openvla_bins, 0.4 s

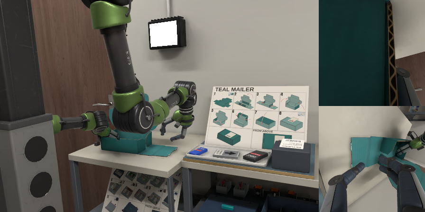R 41 130 1223, -53 68 50, -79 -61 1, 32, tips 0 -25 146, 12 24 147, -12 24 147. L -243 175 1430, 40 49 77, -88 -2 47, 5, tips 0 13 144, 12 -10 145, -12 -9 145. Base. Camera 418, -6 -99 -16

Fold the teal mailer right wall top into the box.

140 128 132 117 144 137 50 128 130 128 128 127 128 128 127 128 128 128 128 128 128 128 0 128 128 128 128 128 128 128 128 128 128 128 128
